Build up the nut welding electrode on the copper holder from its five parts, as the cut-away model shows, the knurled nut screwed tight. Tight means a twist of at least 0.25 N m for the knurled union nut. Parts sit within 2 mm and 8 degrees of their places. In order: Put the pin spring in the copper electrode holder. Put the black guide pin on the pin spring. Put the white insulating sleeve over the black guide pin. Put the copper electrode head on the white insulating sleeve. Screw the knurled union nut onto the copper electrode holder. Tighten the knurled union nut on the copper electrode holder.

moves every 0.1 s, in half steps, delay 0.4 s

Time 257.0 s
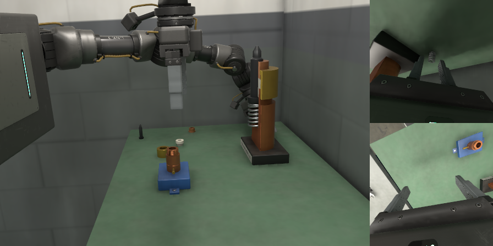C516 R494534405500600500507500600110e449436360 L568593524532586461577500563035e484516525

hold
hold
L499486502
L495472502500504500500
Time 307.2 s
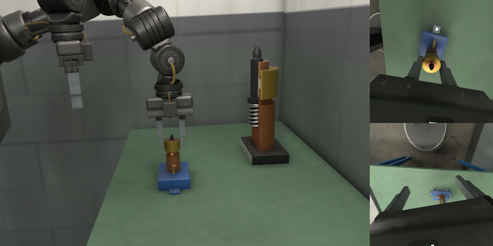C516 R438538434500600500469500595110e445430381 L488574456500600500598500482039e449475496

L501500498500626500500e500500500
L501500498500626500500
L501500498500628500500e501500498
L501500498500626500500e502506505
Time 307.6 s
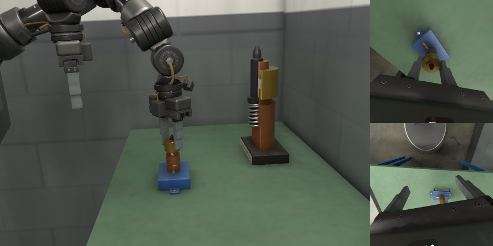C516 R438538434500600500469500595110e445430381 L488574456500600500547500412039e448470492

L501500498500624500500
L501500498500626500500e501502498
L501500498500626500500e503508503
L499500497500626500500
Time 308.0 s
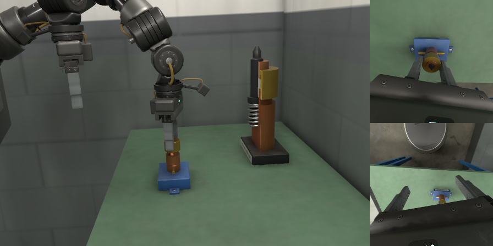C516 R438538434500600500469500595110e445430381 L488574456500600500460500408039e448470493

L499500497500628500500e501502498
L499500497500628500500e503502499
L499500497500626500500e503502499
L499502497500618500510
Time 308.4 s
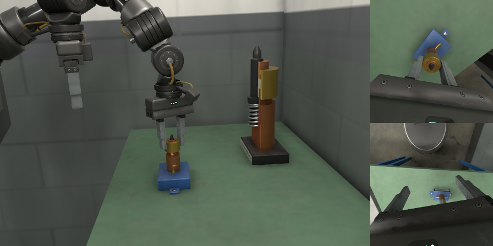C516 R438538434500600500469500595110e444430381 L488574456500600500404500473039e448470492

L499502497500582500507
L499502497500532500500
L500500500500462500500
L500498500500406500500
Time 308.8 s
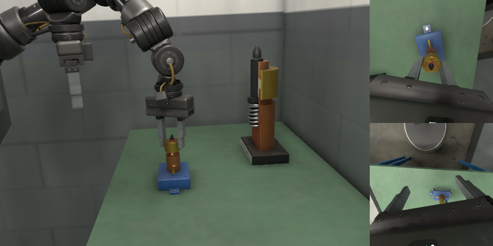C516 R438538435500600500469500595110e445430381 L488575456500600500419500558039e448470492

L501500503500378500500
L499500502500372500500
L500500500500372500500
L500500500500374500500
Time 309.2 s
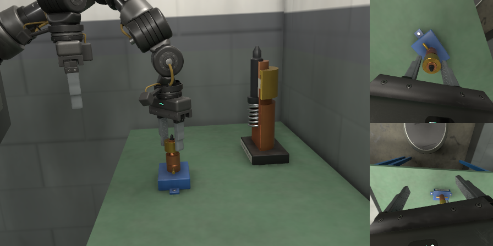C516 R438538434500600500469500595110e445430381 L487575455500600500422500563046e448471493

L500500500500374500500
L500500500500372500500
L500500500500372500500e507524509
L500500500500374500500
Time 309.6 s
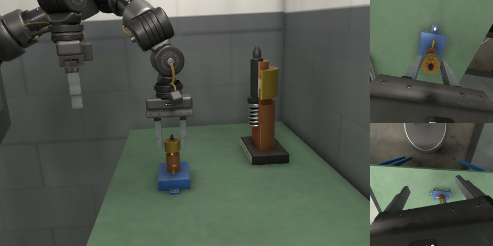C516 R438538434500600500469500595110e445430381 L488575456500600500402500479046e450477498

L501500498502374501500
L498500499502372501500e504514502
L500500500500374500500e501506503
L500500500500374500500e500500500
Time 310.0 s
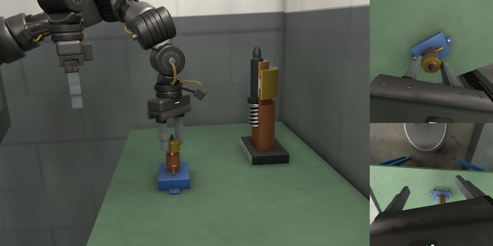C516 R438538434500600500469500595110e445430381 L488575456500600499456500410046e451482501

L500500500500374500500e500502500
L498500499500374500500e500496496
L498500499500372500500e500500500
L500500500500372500500e501500498
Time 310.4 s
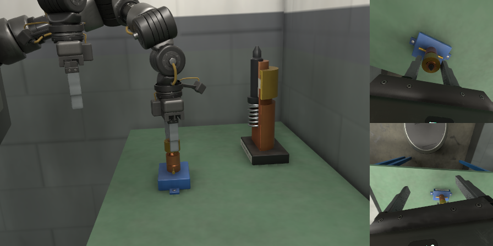C516 R438538434500600500469500595110e445430381 L488575456500600500543500410046e452485501

L500500500500374500500e502506501
L500500500500374500500e499496497
L500500500500374500500e500500500
L500498500500374500500e499494497
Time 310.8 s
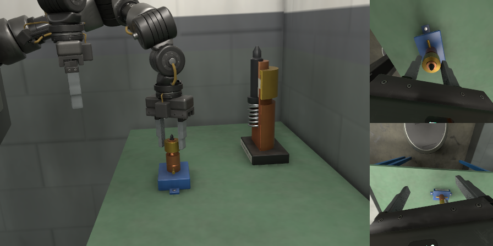C516 R438538434500600500469500595110e444430381 L488575455500600500597500477046e452485501

L500498500500372500500
L498500499500380500460e503512503
L500502500500422500460
L500500500500466500460
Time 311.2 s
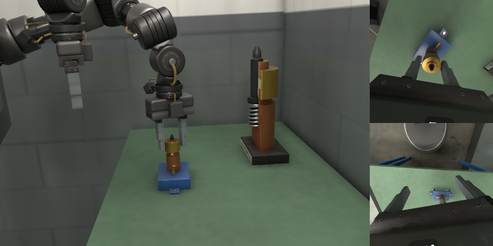C516 R438538434500600500469500595110e444430381 L488575456500600500579500561046e452484501

L499500497500494500490
L499500497499500502490
L499500497499502502490
hold
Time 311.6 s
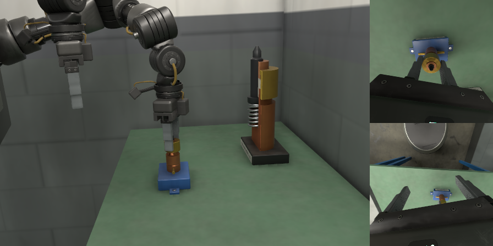C516 R438538435500600500469500595110e445430381 L488575456500600501522499597040e452486501

L499500497498500499500
hold
hold
L499500497500552500500
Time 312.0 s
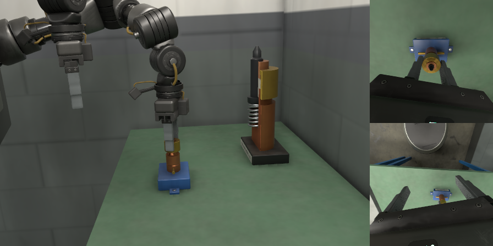C516 R438538434500600500469500595110e444430381 L488575456500600501521499598039e452486501

L499500497500602500500
L499500497499626502500e493472491
L499500497499628502500
L499500497499628502500
L499500497499628502500e493472486
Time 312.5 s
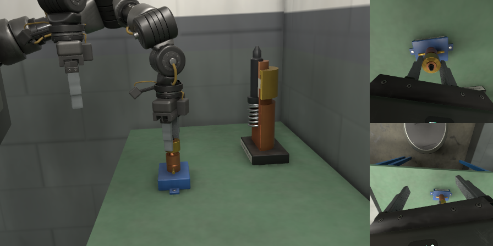C516 R438538434500600500469500595110e444430381 L488575456500600501551499586039e452485501

L499500497499630502500
L499500497499626502500e492468479
L499500497500626500500
L499500497500628500500
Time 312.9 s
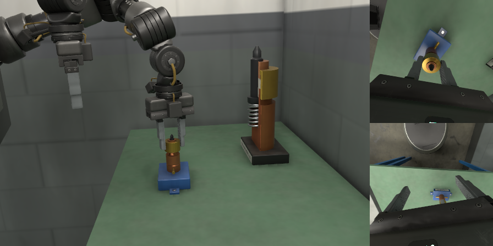C516 R438538435500600500469500595110e444430381 L488575456500600500599500513039e451479498

L499500497500628500500
L499500497500626500500
L499500497500626500500e497490488
L499500497500628500500e500498496
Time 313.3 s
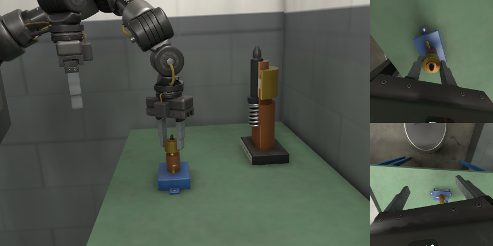C516 R438538434500600500469500595110e445430381 L488575456500600500572500430039e449473495

L499500497500628500500e501502498
L499500497500626500500e501500498
L499500497500628500500e501502498
L499500497500628500500e501500498
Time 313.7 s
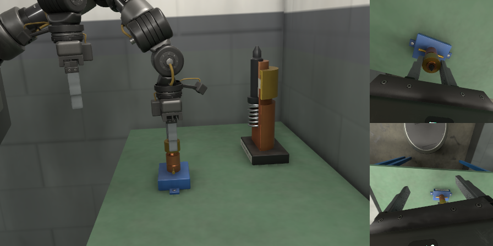C516 R438538434500600500469500595110e444430381 L488575456500600500490500400039e448471493

L499500497500626500500e502502501
L499500497500628500500e502502501
L499500497500628500500e500500500
L499500497500626500500e500502500
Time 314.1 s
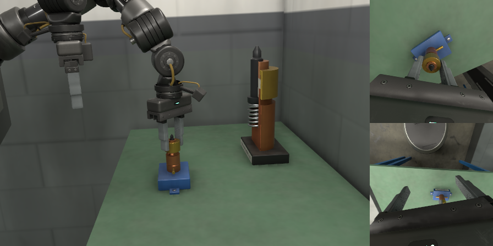C516 R438538434500600500469500595110e444430381 L488575456500600500416500445039e448471492

L499500497500626500500
L499500497500618500510
L499500497500582500507
L499500497500530500500
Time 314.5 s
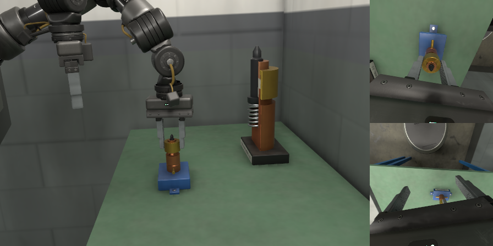C516 R438538434500600500469500595110e445430381 L488575456500600500405500532039e448471492

L500500500500462500500
L502498501500406500500
L501500503500378500500
L499500502500374500500
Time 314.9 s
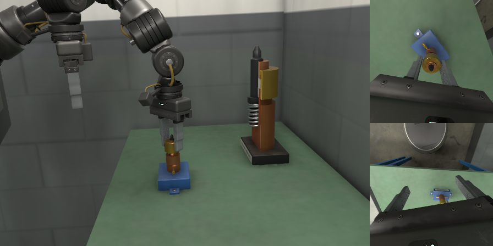C516 R438538434500600500469500595110e444430381 L487575455500600500438500578046e447469490

L500500500501374498500
L501500498501374498500
L500500500500372500500
L500500500500374500500e507524514
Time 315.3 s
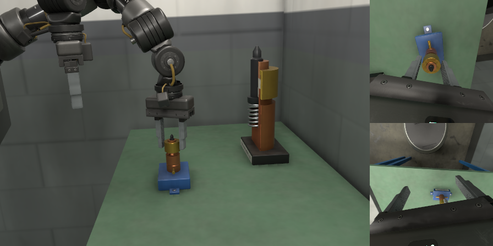C516 R438538434500600500469500595110e444430381 L488575456499600500401500514046e449473495

L500500500500376500500
L500500500500374500500
L500500500500374500500
L500500500500372500500e505524509
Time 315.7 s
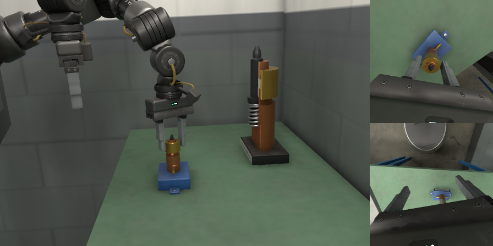C516 R438538434500600500469500595110e444430381 L488575456500600500428500431046e451479499

L500500500500376500500e501506503
L498500499500372500500e502502496
L498500499502372501500e500496496
L498500499500374500500
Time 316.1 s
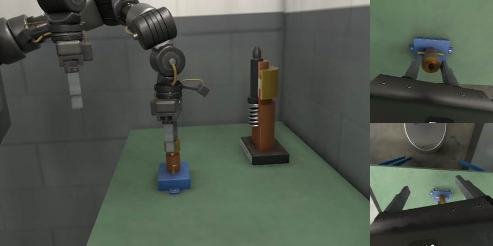C516 R438538434500600500469500595110e445430381 L488575456500600500508500400046e452485501

L500500500500374500500e500498500
L500500500500372500500e500500500
L500498500500374500500e499494497
L498500499500372500500e501502498
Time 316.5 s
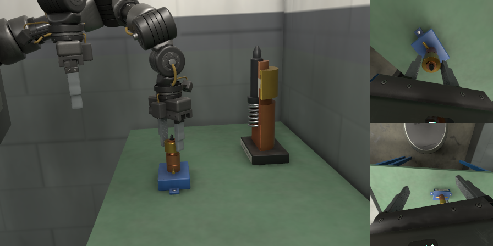C516 R438538434500600500469500595110e444430381 L488575455500600500583500444046e452485501

L500500500500372500500e499496497
L500500500500372500500e500500500
L500500500500372500500e500498500
L500500500500382500460
